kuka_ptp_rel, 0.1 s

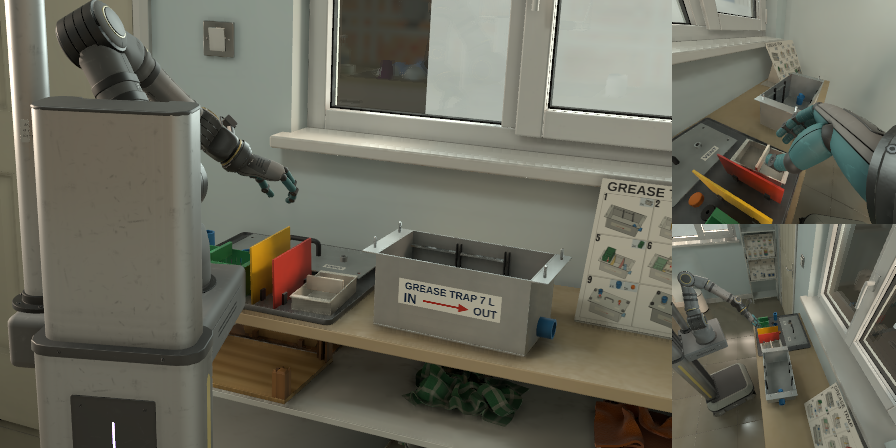R joints 98 -31 96 135 140 -26 -23, 435 -113 238, 60 -16 -79, -25 -97 0, 28, tips 12 19 105, 18 60 105, 3 59 105. Torso joints 576. Base. Camera -1311 -408 692, 96 10 -28, 11 -99 3

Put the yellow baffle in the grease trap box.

PTP_REL {A1 6.29, A2 -2.76, A3 7.68, A4 -4.25, A5 2.16, A6 -2.02, A7 1.01}
GRIP(28.0)
